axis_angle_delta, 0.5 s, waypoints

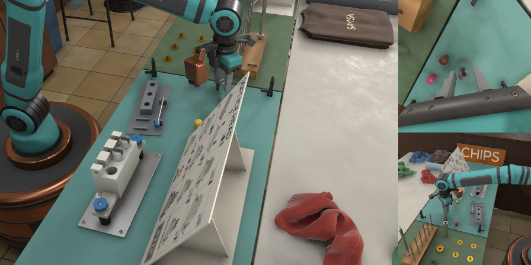R 790 145 869, 0 -1 -100, 82 -57 0, 40. Camera 1051 -753 1572, -25 67 -70, 93 36 0

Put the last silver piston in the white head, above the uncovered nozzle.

gripper: 0.0
